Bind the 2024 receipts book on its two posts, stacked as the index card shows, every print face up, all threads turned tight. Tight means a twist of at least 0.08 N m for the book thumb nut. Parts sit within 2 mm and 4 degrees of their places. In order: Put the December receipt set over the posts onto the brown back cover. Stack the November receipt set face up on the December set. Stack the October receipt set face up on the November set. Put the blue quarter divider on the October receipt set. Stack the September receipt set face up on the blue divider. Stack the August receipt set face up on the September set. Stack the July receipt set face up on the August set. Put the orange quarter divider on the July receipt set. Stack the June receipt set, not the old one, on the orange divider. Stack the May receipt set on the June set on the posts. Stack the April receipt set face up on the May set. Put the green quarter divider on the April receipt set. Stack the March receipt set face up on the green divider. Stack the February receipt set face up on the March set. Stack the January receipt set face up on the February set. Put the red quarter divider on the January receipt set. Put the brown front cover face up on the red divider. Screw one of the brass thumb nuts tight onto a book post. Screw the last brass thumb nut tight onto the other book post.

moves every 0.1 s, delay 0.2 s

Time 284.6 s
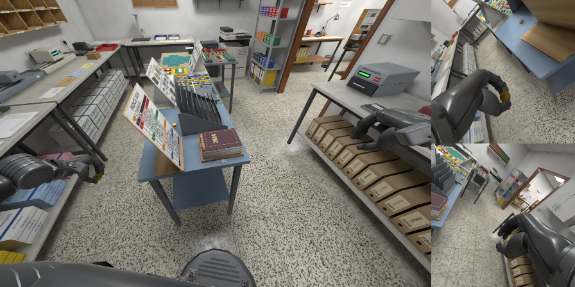C544 R593564319506594534515466593015t515532624i523561625m506562626r490540566l478539559e637550223 L381624329500600500512500401020t515472624i524437625m507436625r490457556l478459551e364559232 E508545

B505447551
L499500501 B505452546
B504456542
B503463535
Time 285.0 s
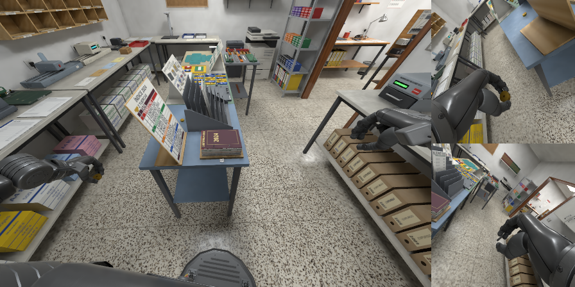C545 R593564318506594534515466593015t515532624i523561625m506562626r490540566l478539559e636550223 L381624329500600500512500401020t515472624i524437625m507436625r490457556l478459551e363559231 E508545

B502470529
B502476523
B501483517
B501490510
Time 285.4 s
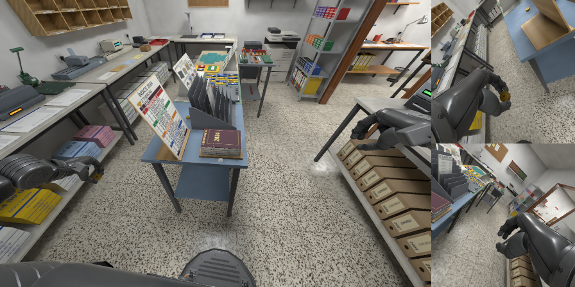C545 R593564318505594534515466593015t515532624i523561625m506562626r490540566l478539559e637550224 L381624329500600500512500401020t515472624i524437625m507436625r490457556l478459551e364559230 E508545

hold
hold
hold
hold
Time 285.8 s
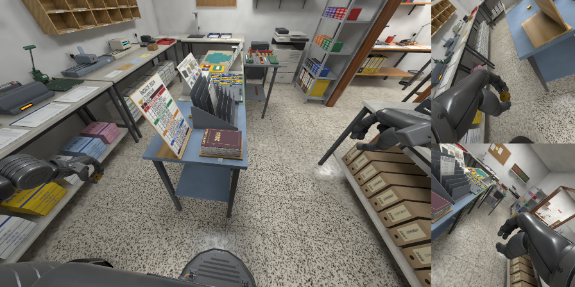C545 R592564318506594534515466593015t515532624i523561625m506562626r490540566l478539559e636550223 L381624329500600500512500401020t515472624i524437625m507436625r490457556l478459551e363559231 E508545

hold
hold
L514498507
L527496513
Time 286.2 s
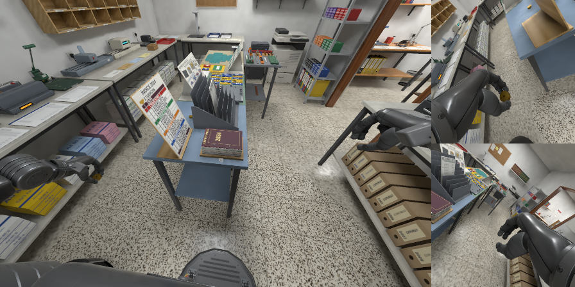C545 R593564318506594534515466593015t515532624i523561625m506562626r490540566l478539559e637550222 L381624329500600500512500401020t515472624i524437625m507436625r490457556l478459551e364559231 E508545

L540495520
L547494523
L552494525
L552493524
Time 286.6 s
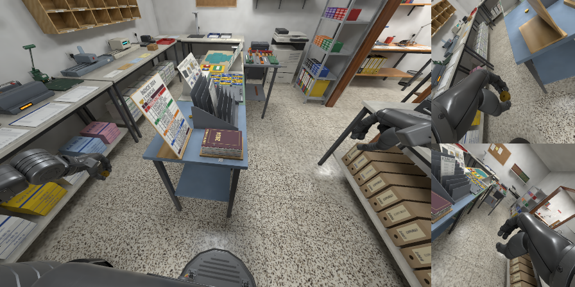C545 R593564318506594534515466593015t515532624i523561625m506562626r490540566l478539559e637550223 L390623333500600500512500401020t515472624i524437625m507436625r490457556l478459551e363558238 E508545

L552493524
L551493524
L551494524
Re501500500 L550494524e521487558
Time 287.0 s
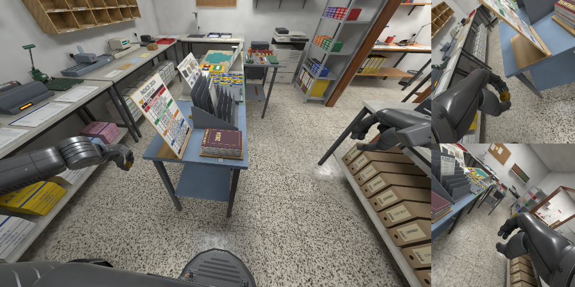C545 R593564318506594534515466593015t515532624i523561625m506562626r490540566l478539559e637550222 L411621343500600500512500401020t515472624i524437625m507436625r490457556l478459551e364555259 E508545

L549494523i499504499m499504499
L547493523
L548494522
L547494521
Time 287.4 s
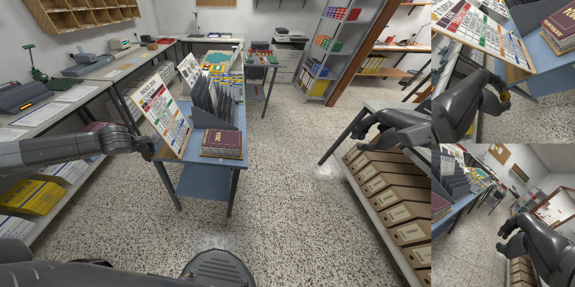C545 R593564318506594534515466593015t515532624i523561625m506562626r490540566l478539559e637550222 L429619351500600500512500401020t515472624i524437625m507436625r490457556l478459551e372550282 E508545

L546494521t501492498e536492541
L545494521e537492537
L544493521l500500501e539494534
L544494520i499504499r500500501e538498530
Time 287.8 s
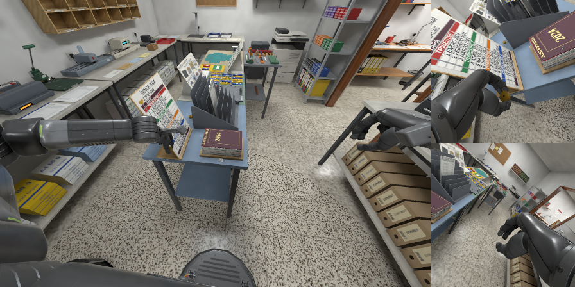C545 R593564318506594534515466593015t515532624i523561625m506562626r490540566l478539559e637550222 L450617361500600500512500401020t515471624i524437625m506436626r490457556l478459551e385547300 E508545

L543494520e539498527
L542495519e540497524
L542494519
L542493519
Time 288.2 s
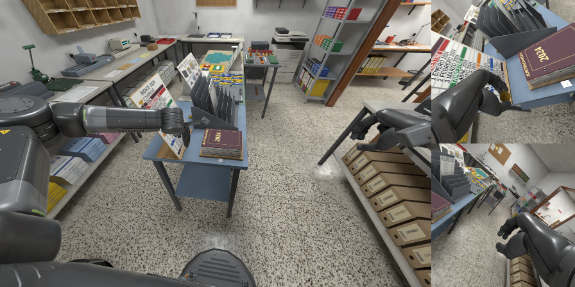C545 R593564318506594534515466593015t515532624i523561625m506562626r490540566l478539559e637550222 L468615369500600500513500401020t516471624i524437625m506436626r490457557l478459552e401546313 E508545

L542494519
L540495518
L534499515t500491497i499505498m500505498r500500499e536501510
L525502511t500489497l501500499
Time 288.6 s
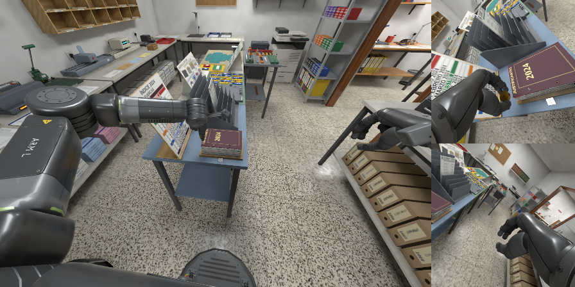C545 R593564318506594534515466593015t515532624i523561625m506562626r490540566l478539559e636550222 L486612377500600500512500401020t516471624i523437625m506436626r490457557l478459552e418545321 E508545

L513505507i499506498m500506498
L505507502t500488497
L500507500t500489497i499505499
L498507499
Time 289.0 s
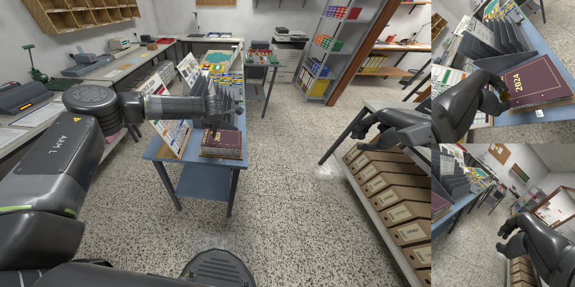C545 R592564318506594533515466593015t515532624i523561625m506562626r490540566l478539559e636550222 L497613382499600500512500401020t515471624i523437625m506436625r490457556l478459551e429547324 E508545

L498507499
L499507499500499500500
L499504499
hold
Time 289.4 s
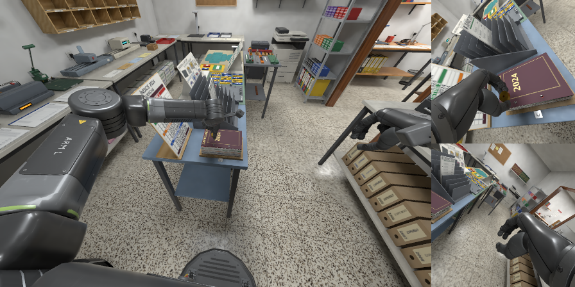C545 R592564318506594534515466593015t515532624i523561625m506562626r490540566l478539559e636550222 L497617383500600500512500401020t515471624i523437625m506436626r490457556l478459551e430549325 E508545

hold
hold
hold
hold
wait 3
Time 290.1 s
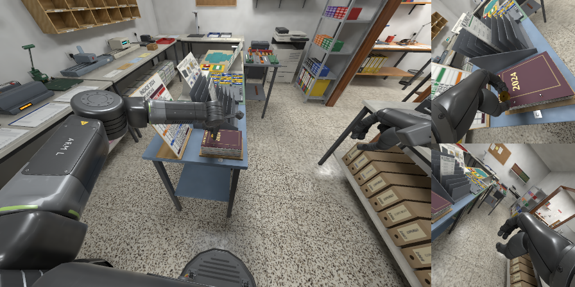C545 R593564318506594533515466593015t515532624i523561625m506562626r490540566l478539559e636550222 L497618383500600500513500401020t515471624i523437625m506436626r490457556l478459551e431549325 E508545

hold
hold
L498498498
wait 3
L498506497
L497513496
L497516495
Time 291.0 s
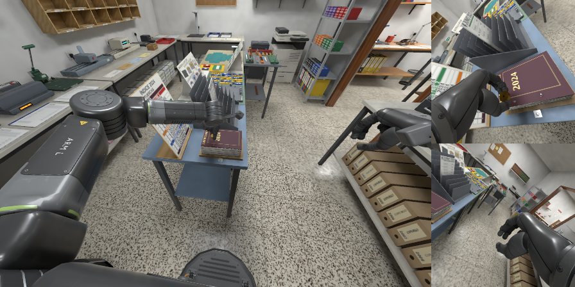C545 R593564318506594533515466593015t515532624i523561625m506562626r490540566l478539559e636550222 L497618382500600500513500401020t515471624i523437625m506436626r490457556l478459551e430549325 E508545

L498514497
L498511497
L499508498
L499506499
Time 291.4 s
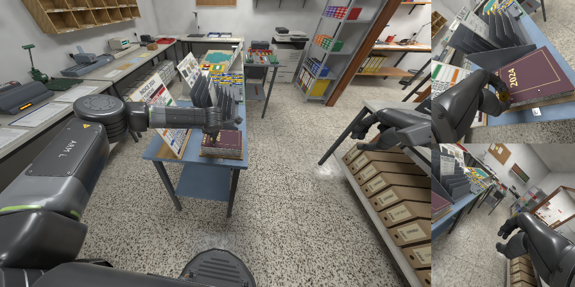C545 R593564318506594533515466593015t515532624i523561625m506562626r490540566l478539559e636550222 L496624381500600500513500401020t515471624i523437625m506436626r490457556l478459551e430553325 E508545

L499505500t501490498e502499500
L499504499
L499505499
L499507499t501488497i499505498m500506497
